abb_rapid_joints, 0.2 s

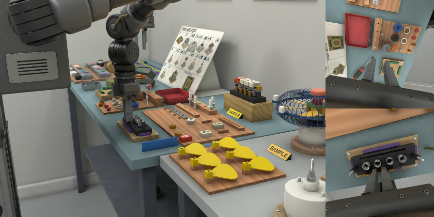R joints 105 -12 -117 124 -57 -4 37, 310 0 899, 1 0 -100, 8 -100 0, 11. L joints 134 46 -129 120 -71 22 -113, 449 350 1074, 0 0 -100, -100 0 0, 21. Torso joints 748. Base. Camera 69 -1175 1274, 28 92 -28, 95 -30 -3
T_ROB_R: MoveAbsJ [104.7,-11.7,-117.1,124.5,-57.3,-4.3,37.1], vmax, fine, tool0;
T_ROB_R: g_MoveTo 10.9;
T_ROB_L: MoveAbsJ [133.6,46.4,-129.2,119.9,-71.4,22.1,-113.3], vmax, fine, tool0;
T_ROB_L: g_MoveTo 20.7;
Set_torso [747.9];
Set_base [0.0,0.0,0.0];

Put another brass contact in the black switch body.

T_ROB_R: MoveAbsJ [104.3,-11.6,-117.3,124.0,-57.2,-3.9,37.0], vmax, fine, tool0;
T_ROB_R: g_MoveTo 20.9;
T_ROB_L: MoveAbsJ [133.6,46.3,-129.2,119.6,-71.5,22.3,-113.5], vmax, fine, tool0;
